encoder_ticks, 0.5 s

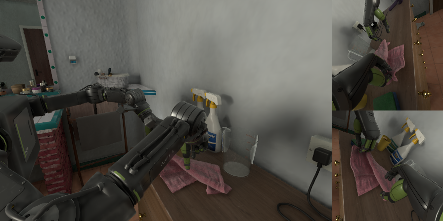R joints 80 58 -62 83 98 -69 -23, 565 -294 112, 7 6 -100, 70 71 9, 42, tips 15 19 124, 24 75 125, 7 75 125, -10 40 66, -21 40 59. L joints 95 10 -88 78 88 -54 9, 526 -114 82, 2 -3 -100, -48 87 -4, 0, tips 15 -42 123, 23 -58 125, 4 -55 124, -10 -44 56, -22 -42 51. Torso joints 330. Camera 282 -696 427, 43 86 -29, 89 -45 -2
2960,2708,1345,2998,3161,1258,1788,42,15,19,124,24,75,125,7,75,125,-10,40,66,-21,40,59,3129,2167,1041,2941,3054,1429,2148,0,15,-42,123,23,-58,125,4,-55,124,-10,-44,56,-22,-42,51,330

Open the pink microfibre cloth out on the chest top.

2911,2701,1331,3059,3165,1281,1757,46,15,16,124,24,77,125,7,78,125,-10,40,65,-21,40,59,3137,2232,1046,2971,3088,1420,2105,0,18,-66,111,21,-42,119,5,-44,118,-10,-44,55,-22,-41,51,330
